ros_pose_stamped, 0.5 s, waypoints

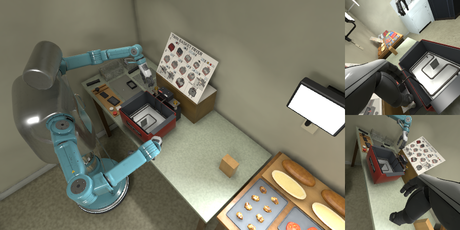R 401 -420 1133, 0 1 -100, 64 76 0, 58, tips 15 10 124, 21 84 125, 4 83 125. L 565 117 1069, 0 0 -100, -27 96 0, 41, tips 15 -19 124, 21 -75 125, 5 -75 125. Base. Camera 236 -969 2139, 27 56 -78, 90 -44 -1
right_pose: {position: {x: 0.4012, y: -0.4200, z: 1.1326}, orientation: {x: -0.343, y: -0.939, z: -0.003, w: 0.001}}
right_gripper: {position: 0.0584}
right_thumb: {thumb_x: 0.0148, thumb_y: 0.0100, thumb_z: 0.1244}
right_index: {index_x: 0.0209, index_y: 0.0837, index_z: 0.1250}
right_middle: {middle_x: 0.0037, middle_y: 0.0831, middle_z: 0.1252}
left_pose: {position: {x: 0.5651, y: 0.1166, z: 1.0693}, orientation: {x: -0.135, y: 0.991, z: 0.001, w: 0.002}}
left_gripper: {position: 0.0414}
left_thumb: {thumb_x: 0.0148, thumb_y: -0.0187, thumb_z: 0.1240}
left_index: {index_x: 0.0212, index_y: -0.0752, index_z: 0.1252}
left_middle: {middle_x: 0.0045, middle_y: -0.0749, middle_z: 0.1249}
base: {forward: 0.0000, left: 0.0000, turn_left: 0.000}

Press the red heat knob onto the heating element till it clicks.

right_pose: {position: {x: 0.4012, y: -0.4198, z: 1.1326}, orientation: {x: -0.343, y: -0.939, z: -0.002, w: 0.001}}
right_gripper: {position: 0.0593}
right_thumb: {thumb_x: 0.0147, thumb_y: 0.0098, thumb_z: 0.1241}
right_index: {index_x: 0.0210, index_y: 0.0835, index_z: 0.1250}
right_middle: {middle_x: 0.0037, middle_y: 0.0829, middle_z: 0.1252}
left_pose: {position: {x: 0.3851, y: 0.1588, z: 1.0196}, orientation: {x: -0.374, y: 0.927, z: -0.003, w: 0.001}}
left_gripper: {position: 0.0416}
left_thumb: {thumb_x: 0.0146, thumb_y: -0.0185, thumb_z: 0.1240}
left_index: {index_x: 0.0212, index_y: -0.0753, index_z: 0.1251}
left_middle: {middle_x: 0.0046, middle_y: -0.0750, middle_z: 0.1248}
base: {forward: 0.0001, left: 0.0000, turn_left: 0.000}
